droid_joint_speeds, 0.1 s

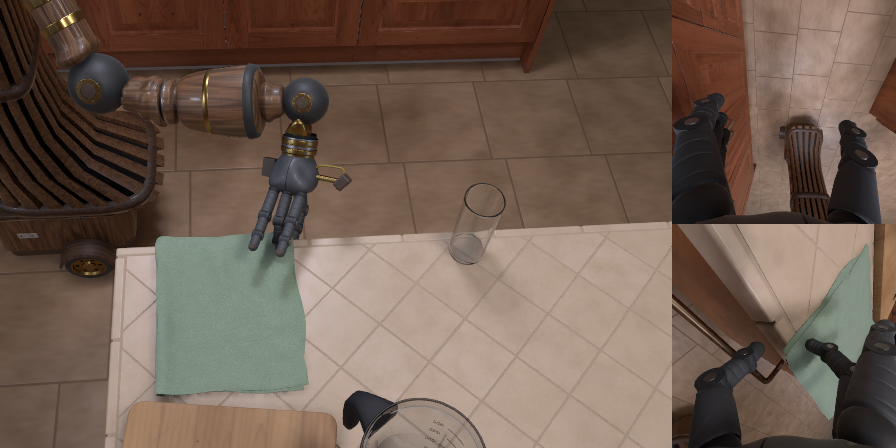R joints 23 34 73 -12 -99 100, 510 -667 883, -16 -67 -73, -39 -64 67, 47, tips 0 -32 145, 23 98 134, 0 33 146, -23 98 133. L joints 51 0 60 0 -111 90, 698 238 953, 0 0 -100, 0 -100 0, 126, tips 0 76 145, 23 -74 147, 0 -74 147, -23 -74 147. Torso joints 778. Camera 447 -1382 2036, 11 54 -84, 99 -10 6

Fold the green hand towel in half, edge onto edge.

[-0.07, -0.02, 0.14, 0.00, -0.09, 0.03, 0.64, 0.000, 0.000, 0.000, 0.000, 0.017, -0.009, 0.000, 0.000, 0.000, 0.000, 0.000, 0.000, -0.02, -0.01, 0.07, -0.01, -0.03, 0.01, 0.00, 0.000, 0.000, 0.000, 0.000, 0.000, 0.000, 0.000, 0.000, 0.000, 0.000, 0.000, 0.000, 0.000]
